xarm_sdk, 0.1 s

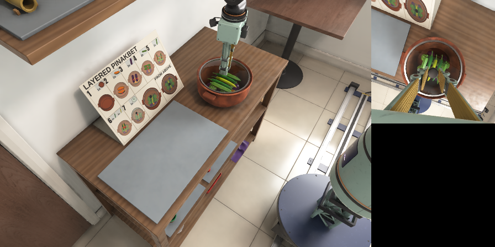R 729 -6 937, 0 1 -100, 24 -97 -1, 34. Camera 358 786 1703, 35 -47 -81, -81 -59 -1
arm.set_servo_cartesian([728.7, -6.1, 936.9, -179.6, -0.1, 13.7])
arm.set_gripper_position(165)

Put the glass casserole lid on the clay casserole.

arm.set_servo_cartesian([728.8, -6.0, 936.7, -179.6, -0.1, 14.1])
arm.set_gripper_position(215)
